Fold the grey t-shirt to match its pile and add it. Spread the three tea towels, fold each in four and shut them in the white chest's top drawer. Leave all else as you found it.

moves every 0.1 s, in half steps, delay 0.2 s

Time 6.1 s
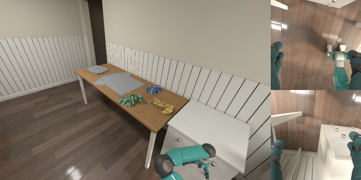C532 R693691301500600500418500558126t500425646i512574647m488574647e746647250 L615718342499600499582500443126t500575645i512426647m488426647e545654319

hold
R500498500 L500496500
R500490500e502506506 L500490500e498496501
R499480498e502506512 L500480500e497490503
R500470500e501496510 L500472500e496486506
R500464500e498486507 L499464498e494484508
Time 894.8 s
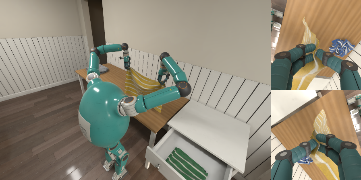C532 R567617468514598515408519466000t500494642i512508645m488507645e577587392 L487618546515598514537481591000t500508643i512492644m488491645e405576535

hold
hold
hold
hold
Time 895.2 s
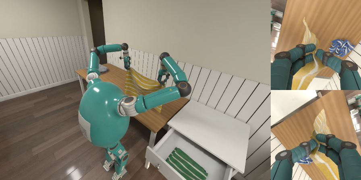C532 R567617468514598515408519466000t500494642i512508645m488507645e577587392 L487618546515598514537481591000t500508643i512492644m488491645e405576535

E500496
E500476
E500447
E500418
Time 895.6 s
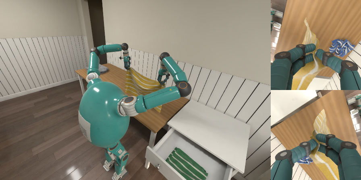C532 R567617468514598515408519466000t500494642i512508645m488507645e577587392 L487618546515598514537481591000t500508643i512492644m488491645e405576535

E500406
E500414
E500442
hold
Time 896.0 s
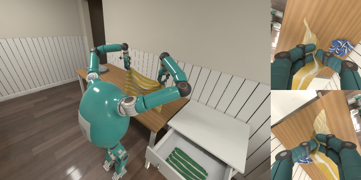C532 R567617468514598515408519466000t500494642i512508645m488507645e577587392 L487618546515598514537481591000t500508643i512492644m488491645e405576535

hold
hold
hold
hold
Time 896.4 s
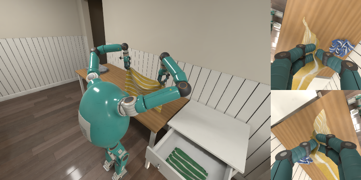C532 R567617468514598515408519466000t500494642i512508645m488507645e577587392 L487618546515598514537481591000t500508643i512492644m488491645e405576535

hold
hold
hold
hold
R502500496500502500500 L499500501
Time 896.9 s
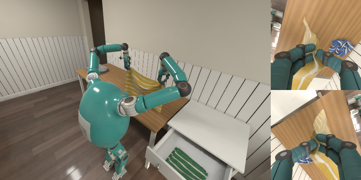C532 R567617468514598515408519466000t500494642i512508645m488507645e577587392 L487618546515598514537481591000t500508643i512492644m488491645e405576535

R503500494 L494498503
R503502492500502500500 L490498504
R504502490500502500500 L490498504503502500500
R504500490500504500500 L490498504
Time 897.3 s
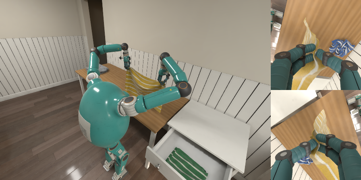C532 R567617468515598515408519466000t500494642i512508645m488507645e577587391 L486618547515598514537481591000t500508643i512492644m488491645e404576535

R504500490 L490498504500502500500
R504502490501504501500 L491498505500502500500
R506502489 L491500505501502501500
R504500490500502500500 L490498504
